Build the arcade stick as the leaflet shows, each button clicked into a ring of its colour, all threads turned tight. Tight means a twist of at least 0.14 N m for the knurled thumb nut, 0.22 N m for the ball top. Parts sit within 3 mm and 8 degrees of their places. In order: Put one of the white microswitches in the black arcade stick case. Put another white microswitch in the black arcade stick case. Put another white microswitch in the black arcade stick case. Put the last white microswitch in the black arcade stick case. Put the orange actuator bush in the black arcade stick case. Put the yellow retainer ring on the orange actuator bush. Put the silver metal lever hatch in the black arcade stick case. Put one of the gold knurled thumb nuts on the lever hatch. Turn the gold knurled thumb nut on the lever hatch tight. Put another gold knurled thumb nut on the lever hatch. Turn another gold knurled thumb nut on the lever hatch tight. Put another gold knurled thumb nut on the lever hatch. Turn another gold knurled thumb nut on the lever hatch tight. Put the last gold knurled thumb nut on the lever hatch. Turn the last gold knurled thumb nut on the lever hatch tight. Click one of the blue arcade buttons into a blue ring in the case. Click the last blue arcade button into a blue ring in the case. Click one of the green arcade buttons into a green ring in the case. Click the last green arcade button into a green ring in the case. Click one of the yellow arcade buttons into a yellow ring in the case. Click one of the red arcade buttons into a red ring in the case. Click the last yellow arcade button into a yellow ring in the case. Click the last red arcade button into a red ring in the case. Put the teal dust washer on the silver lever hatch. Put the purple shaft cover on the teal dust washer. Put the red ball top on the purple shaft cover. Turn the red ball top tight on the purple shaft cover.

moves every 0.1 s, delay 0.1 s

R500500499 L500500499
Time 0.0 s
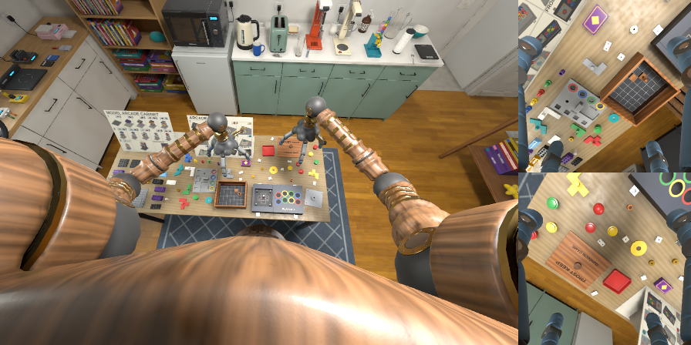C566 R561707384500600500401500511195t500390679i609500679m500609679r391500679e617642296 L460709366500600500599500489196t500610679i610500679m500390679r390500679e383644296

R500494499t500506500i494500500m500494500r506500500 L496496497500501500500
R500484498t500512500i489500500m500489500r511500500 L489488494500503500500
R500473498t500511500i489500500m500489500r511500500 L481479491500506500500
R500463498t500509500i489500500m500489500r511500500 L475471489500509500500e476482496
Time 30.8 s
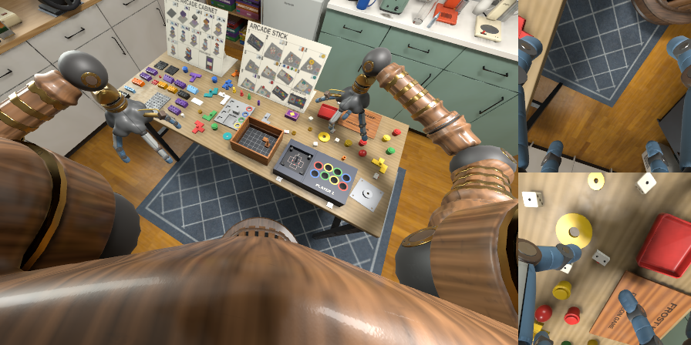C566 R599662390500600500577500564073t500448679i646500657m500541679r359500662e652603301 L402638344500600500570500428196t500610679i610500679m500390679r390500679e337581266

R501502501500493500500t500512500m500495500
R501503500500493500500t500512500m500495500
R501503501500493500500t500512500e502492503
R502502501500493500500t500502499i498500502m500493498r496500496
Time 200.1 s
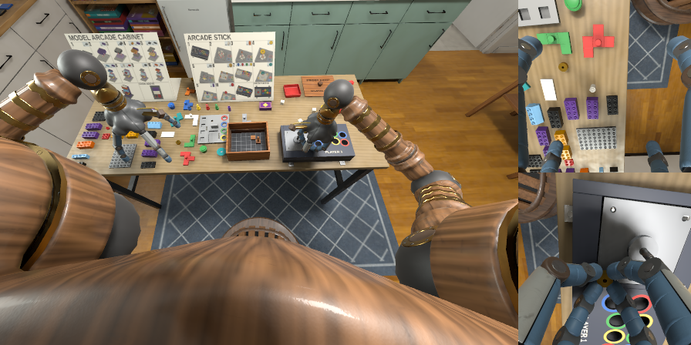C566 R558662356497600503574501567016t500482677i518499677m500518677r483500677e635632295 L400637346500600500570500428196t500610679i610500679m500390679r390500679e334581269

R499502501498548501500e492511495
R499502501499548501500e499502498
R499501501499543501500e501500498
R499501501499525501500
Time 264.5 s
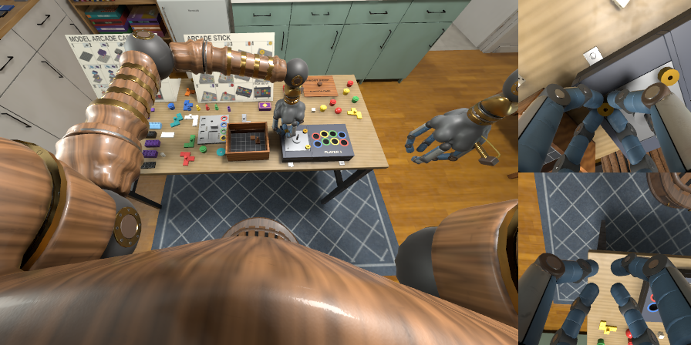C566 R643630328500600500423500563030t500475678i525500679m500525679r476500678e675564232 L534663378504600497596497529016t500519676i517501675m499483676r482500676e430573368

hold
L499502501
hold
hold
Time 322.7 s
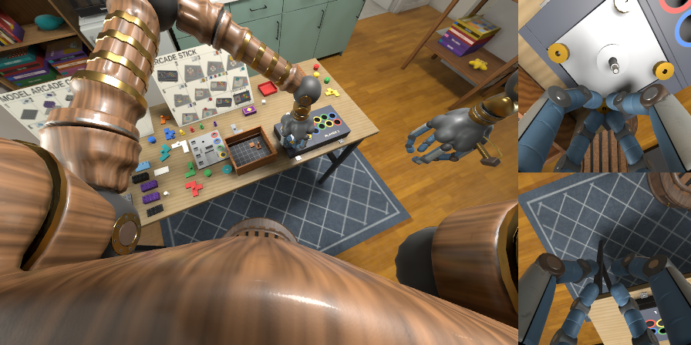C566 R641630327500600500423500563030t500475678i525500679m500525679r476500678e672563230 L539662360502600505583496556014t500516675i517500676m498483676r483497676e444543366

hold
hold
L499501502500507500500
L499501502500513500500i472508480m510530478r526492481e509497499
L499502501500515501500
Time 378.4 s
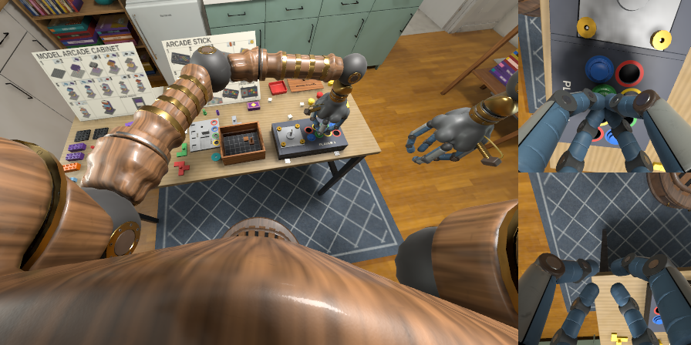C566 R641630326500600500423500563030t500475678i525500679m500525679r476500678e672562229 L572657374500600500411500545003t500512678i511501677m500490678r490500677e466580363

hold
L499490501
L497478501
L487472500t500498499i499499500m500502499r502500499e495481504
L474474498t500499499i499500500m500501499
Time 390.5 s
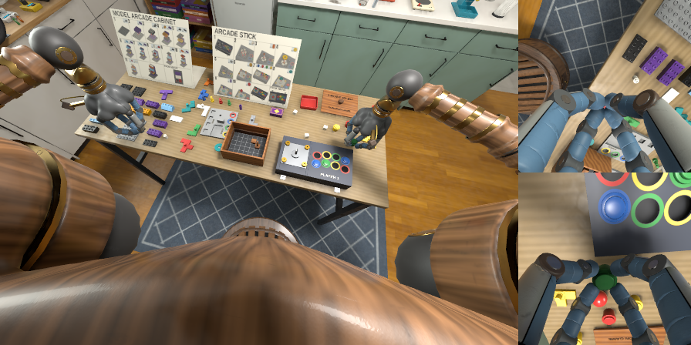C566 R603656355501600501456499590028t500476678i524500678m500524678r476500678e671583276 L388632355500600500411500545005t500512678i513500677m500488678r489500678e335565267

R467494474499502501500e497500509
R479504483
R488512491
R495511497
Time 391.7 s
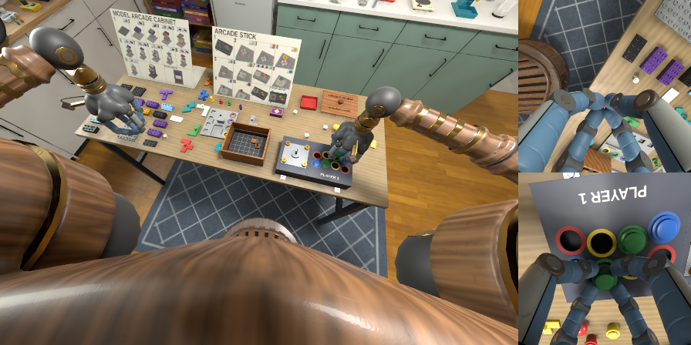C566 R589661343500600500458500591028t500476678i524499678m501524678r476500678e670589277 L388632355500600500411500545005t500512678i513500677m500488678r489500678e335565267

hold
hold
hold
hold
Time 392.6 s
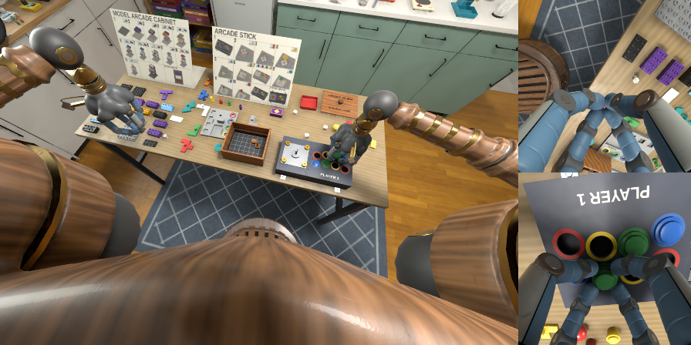C566 R589662343500600500458500591032t500474678i526500679m500526679r474500679e670589276 L388632355500600500411500545005t500512678i513500677m500488678r489500678e335565267

Rt500498500i502500500m500502500r498500500
Rt500497500i503500500m500503500r497500500
Ri503500500m500503500r497500500
Rt500498500i503500500m500503500r497500500
Rt500498500
hold
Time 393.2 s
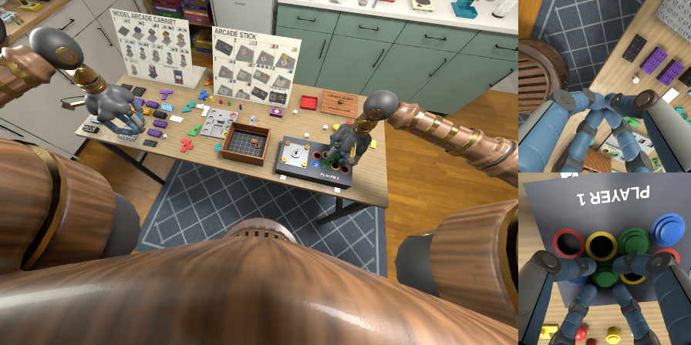C566 R589662343500600500458500591040t500470678i530500679m500530679r470500679e670589276 L388632355500600500411500545005t500512678i513500677m500488678r489500678e335565267

R501501501r499500500
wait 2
R501501501
R501497501
R501492501t500502500i498500500m500498500r502500500
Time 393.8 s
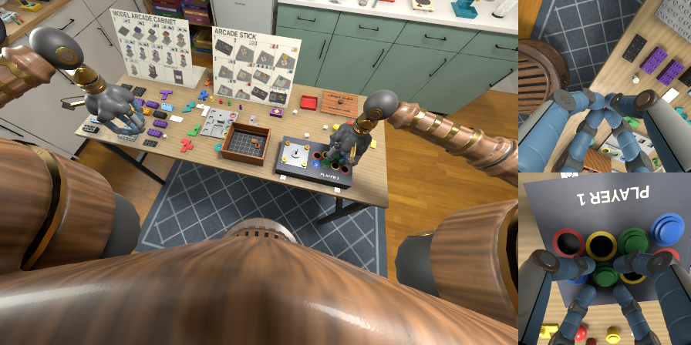C566 R589661343500600500458500591041t500470678i530500679m500530679r470500679e670588277 L388632355500600500411500545005t500512678i513500677m500488678r489500678e335565267

R501491501t500507500i492500500m500492500r508500500
R501493501t500511500i489500500m500489500r511500500
R501497501t500511500i488500500m500488500r512500500
R501500501t500511500i488500500m500488500r512500500
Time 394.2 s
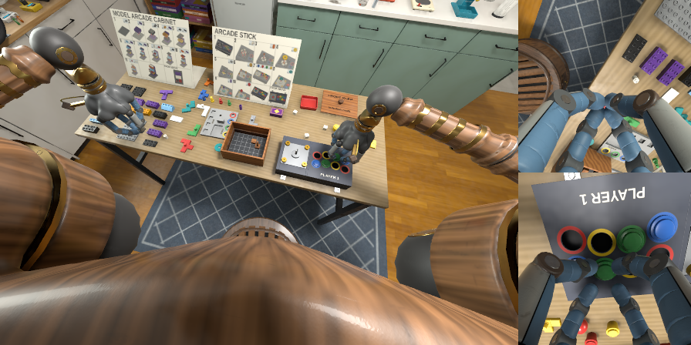C566 R589657343500600500458500591025t500478679i523500679m500523679r477500679e670587277 L388632355500600500411500545005t500512678i513500677m500488678r489500678e335565267

Rt500501499i496500498m500496498r504500498
R501501501t500505498i492500496m500492496r508500496
Rt500503500i497500500m500497500r503500500
Rt500502500i497500500m500497500r503500500
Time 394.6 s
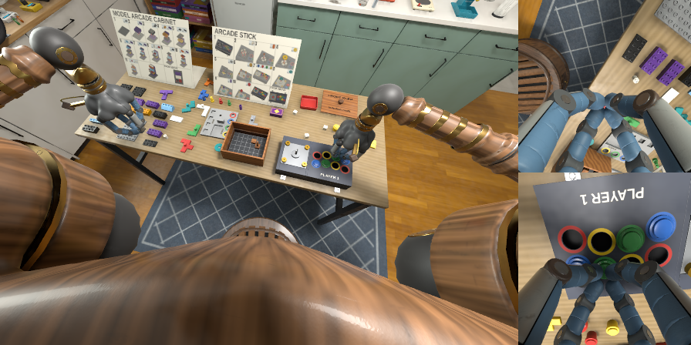C566 R589657343500600500458500591009t500485677i513500677m500513677r486500677e670587277 L388632355500600500411500545005t500512678i513500677m500488678r489500678e335565267

Rt500503499i495501498m500494498r505500498
Rt500502501i499501501m500499501r501500501
R502503501t500502500i497501499m500497499r502500499
R502507501t500499501i502500501m500501501r498500501
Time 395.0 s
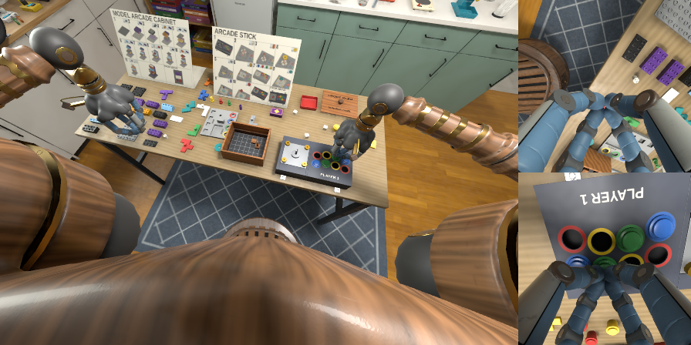C566 R589657343500600500458500591006t500487679i512500679m500513679r488500678e670587277 L388632355500600500411500545005t500512678i513500677m500488678r489500678e335565267

R502511501t500501500i499500500r500500501
R501513501i500500501r500500501
R501512501i499500500m500499500e499501504
R502515500e499500504
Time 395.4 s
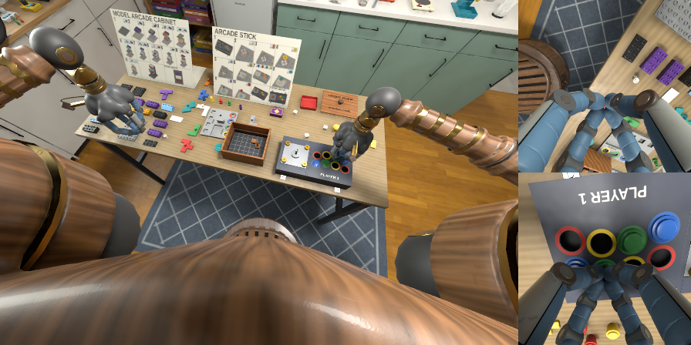C566 R589660344500600500458500591006t500486679i512499678m499512678r487500679e670588277 L388632355500600500411500545005t500512678i513500677m500488678r489500678e335565267

R503518500i501502501e498504503
R503518500
R503517500t500502499m502501502r502501499
R503511500i502503502
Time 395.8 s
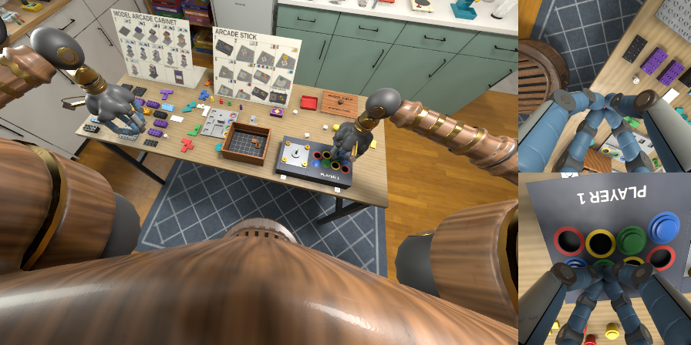C566 R590660344499600501458499591005t500486680i511498678m499511678r486499680e671588277 L388633355500600500411500545005t500512678i513500677m500488678r489500678e336565268

R502505500m502502502
R502500500i502504502
R501496500
R501496500i500502500
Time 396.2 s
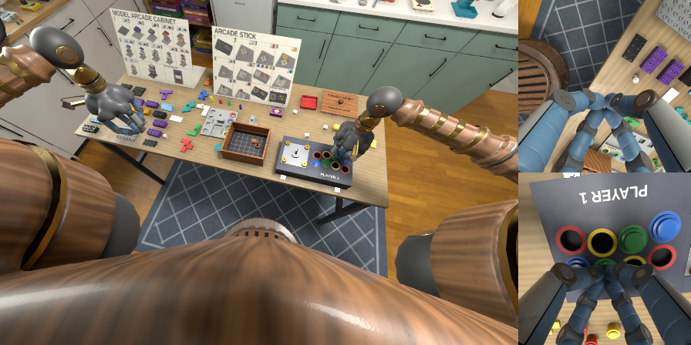C566 R589659344500600500458500591007t500487679i514501680m501513680r487500679e670587276 L388632355500600500411500545005t500512678i513500677m500488678r489500678e335565268

Ri499499499m500499499r501500500
Ri498499499
hold
R501500502
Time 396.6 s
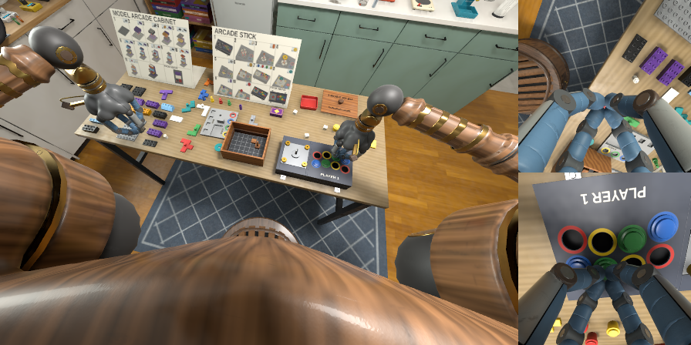C566 R589658343500600500458500591006t500488679i513501680m500513679r487500679e670587277 L388632355500600500411500545005t500512678i513500677m500488678r489500678e335565267

R502495506
R504491513t500498500i502499499m500501499r498500499
R508495525500498500500t500492500i507499499m500507499r492500499
R510502536500496500500t500487500i513500500m500513500r487500500e493492523
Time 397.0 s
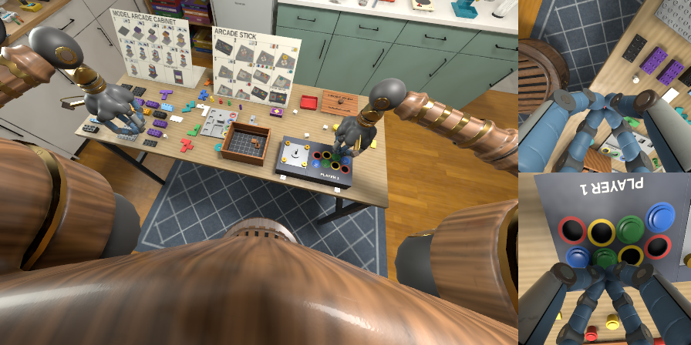C566 R591655349500600500457500590010t500485679i515500679m500514678r486500678e669585280 L388632355500600500411500545005t500512678i513500677m500488678r489500678e335565267

R513507547500495500500t500484500i516500500m500516500r483500500e490492529
R515508554500495500500e487494532
R515508556500495500500e485496533
R515507554501495500500e485495531
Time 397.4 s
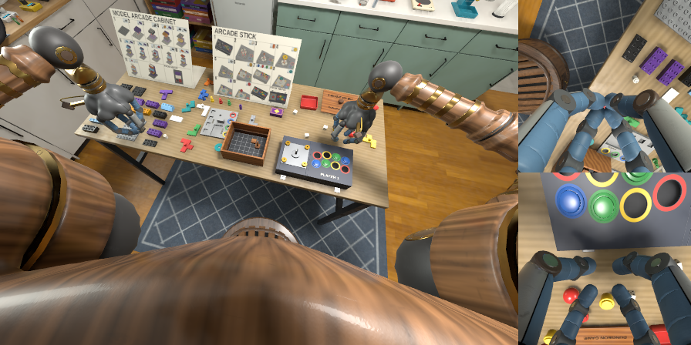C566 R596657371500600499451501587040t500470679i530500679m500529678r470500678e664583292 L388632355500600500411500545005t500512678i513500677m500488678r489500678e335565267

R513507548501495500500e486496527
R511506540501496500500e487497523
R509505530e489496519
R507504521501498500500
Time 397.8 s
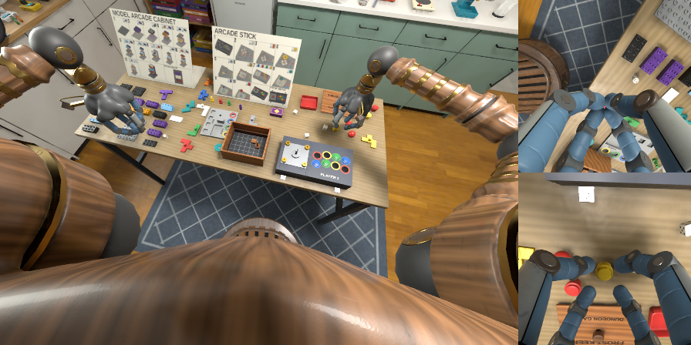C566 R601658388499600499446501584041t500469679i531500679m500530678r469500678e659582302 L388632355500600500411500545005t500512678i513500677m500488678r489500678e335565267

R504503512
hold
hold
hold
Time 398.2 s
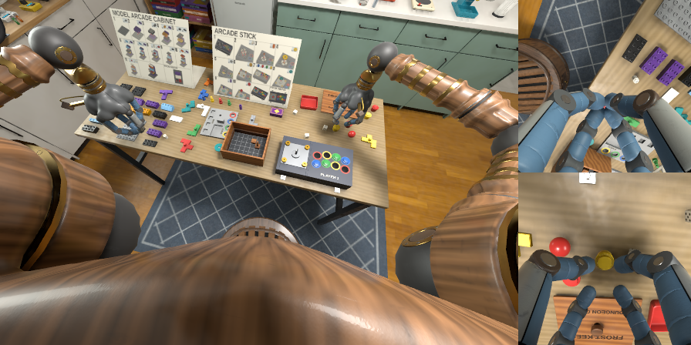C566 R602659391500600499445500583041t500469679i531500679m500530678r469500678e658582304 L388632355500600500411500545005t500512678i513500677m500488678r489500678e335565267

R501513501
R501523501
R500526501500500499500
R501523501501500499500
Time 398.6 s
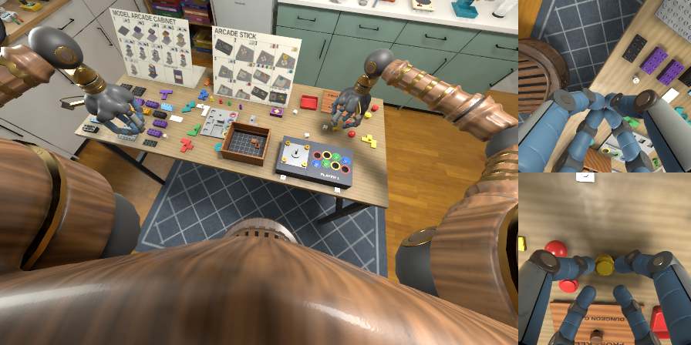C566 R602664391500600500445500583041t500469679i531500679m500530678r469500678e657585303 L388632355500600500411500545005t500512678i513500677m500488678r489500678e335565267

R501521501
R502518501e498503502
R501512501
hold
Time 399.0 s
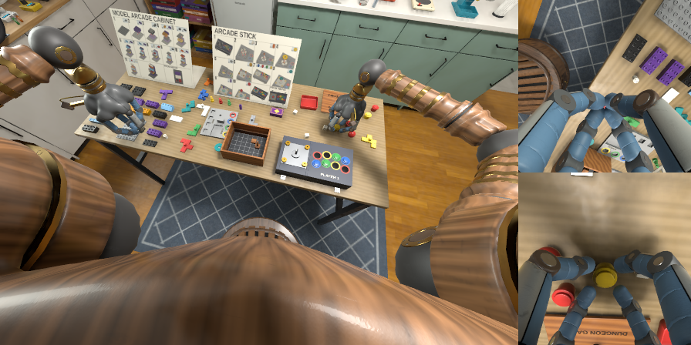C566 R602672391500600500445500583041t500469679i531500679m500530678r469500678e656589303 L388632355500600500411500545005t500512678i513500677m500488678r489500678e335565267

hold
Rt500503500i497500500m500498500r502500500
Rt500505500i495500500m500496500r504500500
Rt500505500
Rt500505500i495500500m500496500r504500500
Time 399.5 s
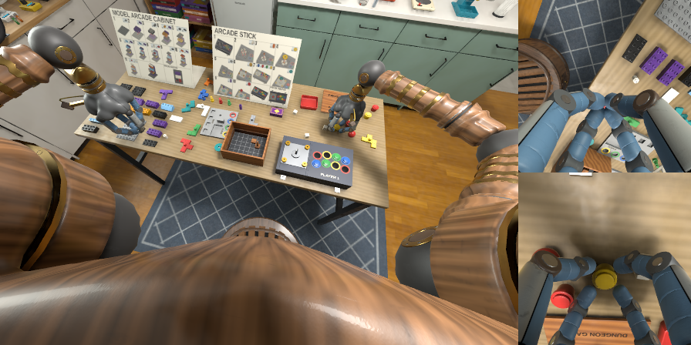C566 R602672391500600501445500583036t500473679i528500679m500528679r471500679e656589303 L388632355500600500411500545005t500512678i513500677m500488678r489500678e335565267

Rt500504500i495500500m500496500r504500500
Rm500496500r504500500
Ri498500499m500499499r501500499
Rt500505498i494500497m500495497r504500498
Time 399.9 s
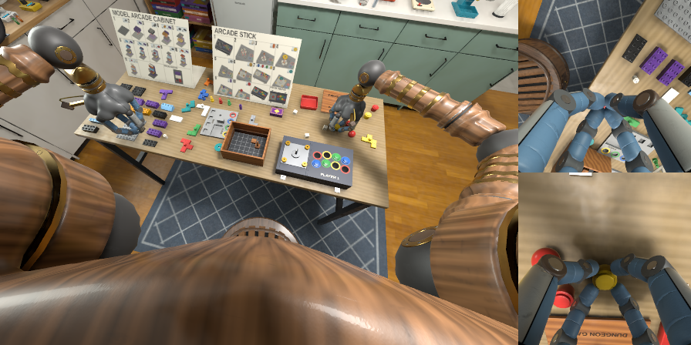C566 R602672391500600501445500583030t500476680i525500680m500526679r474500679e656589303 L388632355500600500411500545005t500512678i513500677m500488678r489500678e335565267

Rt500508496i490500495m500490495r509500496
Rt500509495i488500494m500488494r511500495
Rt500505497i492500496m500492497r506500497
hold
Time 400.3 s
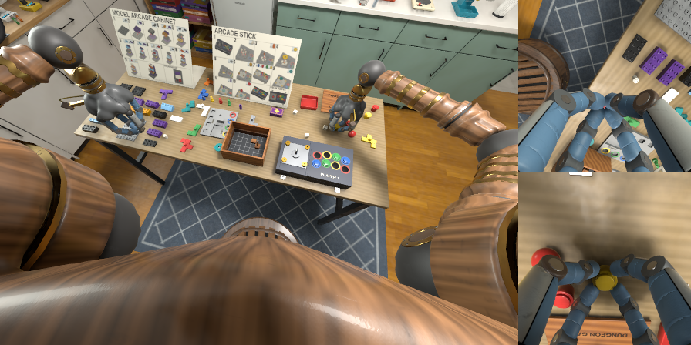C566 R602672391500600501445500583028t500477679i523500679m500525678r475500678e656589303 L388632355500600500411500545005t500512678i513500677m500488678r489500678e335565267

hold
R500494498m500492496
R497486493
R494486485
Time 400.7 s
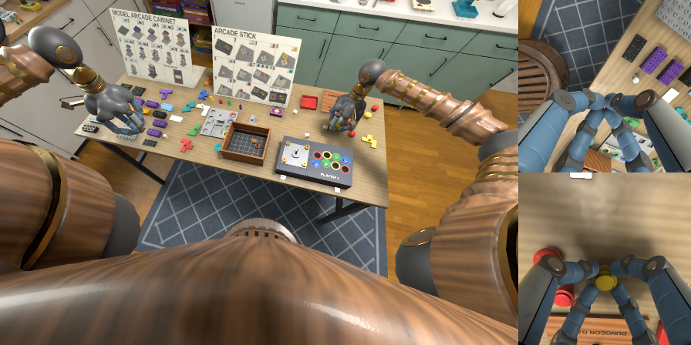C566 R601670390500600501445500583029t500477679i523500679m500525678r475500678e656588303 L388632355500600500411500545005t500512678i513500677m500488678r489500678e335565267

R490490477
R485490468e509494488
R481488460e510491487
R478486454t500507497i491500496m501491496r508500497e510492486
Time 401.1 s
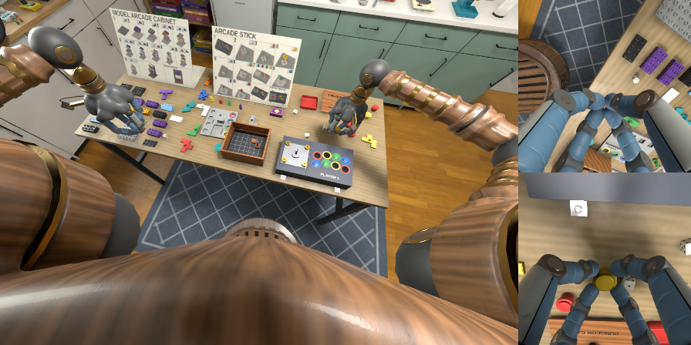C566 R595664378501600501445499583029t500477679i523500679m500525678r475500678e660587298 L388632355500600500411500545005t500512678i513500677m500488678r489500678e335565267

R477485451498500501500t500508496i490500495m501490495r509500496e508493488
R477485453i489500495m501489495r510500496e507494490
R479486456m500489495e505494493
R482489463 L501501501
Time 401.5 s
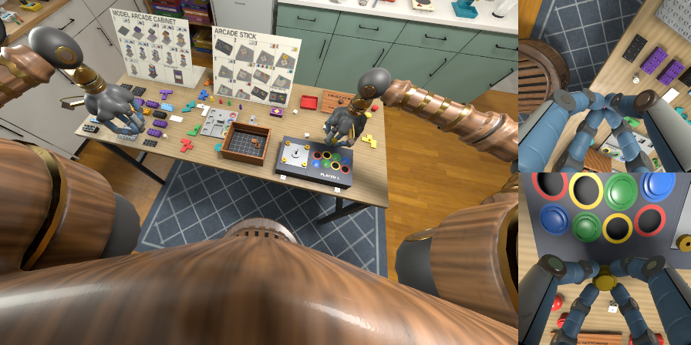C566 R584656355500600501445499583028t500477679i523500679m500525678r475500678e666584289 L388632355500600500411500545005t500512678i513500677m500488678r489500678e335565267

R486493471r509500495
R491503482
R496511491
R499510497t500506497i491500496m500491496r507500497
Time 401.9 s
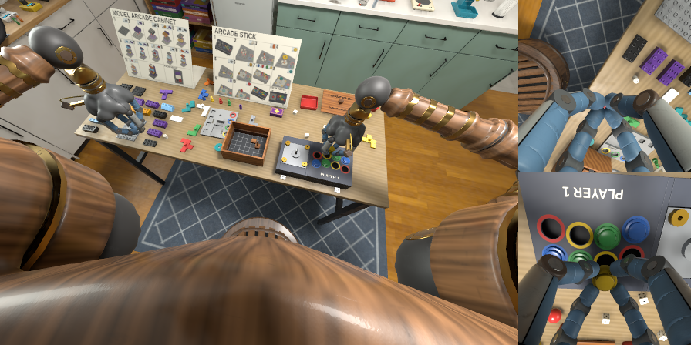C566 R579655346500600500445500583028t500477679i523500679m500525678r476500678e666585287 L388632355500600500411500545005t500512678i513500677m500488678r489500678e335565267

Rt500505498i493500497m500493497r505500498
hold
Ri493500496
R501503501
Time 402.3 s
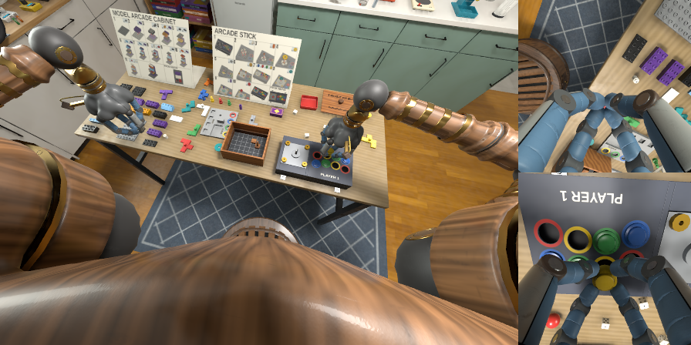C566 R579656346500600500445500583029t500477679i523500679m500525678r475500678e666586287 L388632355500600500411500545005t500512678i513500677m500488678r489500678e335565267

R501507501
R501512500
R501515500
R501514501
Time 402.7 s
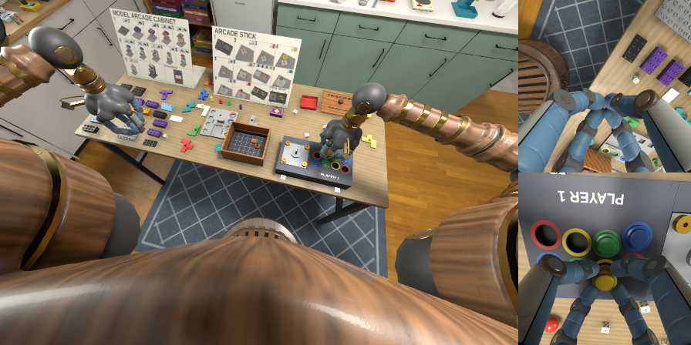C566 R579659346500600500445500583029t500477679i523500678m500525678r475500678e666587287 L388632355500600500411500545005t500512678i513500677m500488678r489500678e335565267

R501510501
hold
Rt500506497i492499496m501492496r507500497
Rt500505497i493499497r506500497
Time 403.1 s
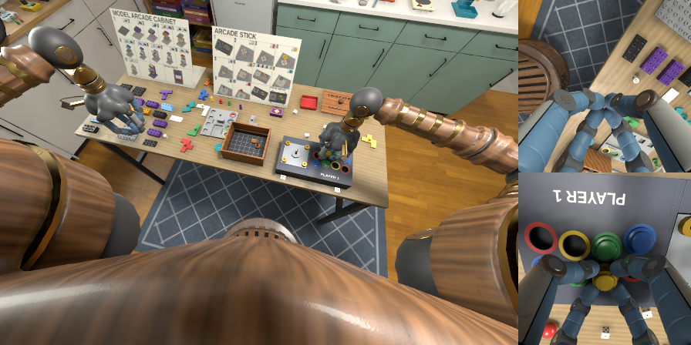C566 R579662346500600500445500583028t500477679i523500678m500525678r475500678e666589287 L388632355500600500411500545005t500512678i513500677m500488678r489500678e335565267

Rt500506497i492499496m501491496r507500497
Ri493500497m500493497r506500497
Rt500504498i495500498m500495498r504500498
Rt500501499i498500499m500498499r501500499
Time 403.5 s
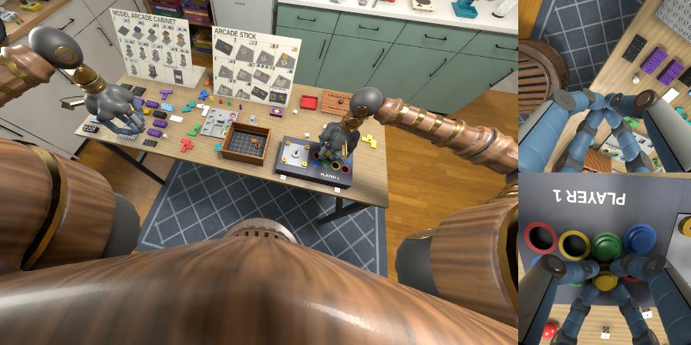C566 R579662346500600500445500583029t500477679i524500678m501525678r475500678e666589287 L388632355500600500411500545005t500512678i513500677m500488678r489500678e335565267

R501501501t500499500i501500500m500501500r499500500
Rt500499500i501500500r499500500
Rt500498500i502500500m500502500r498500500
Rt500497500i502500500m500502500r497500500
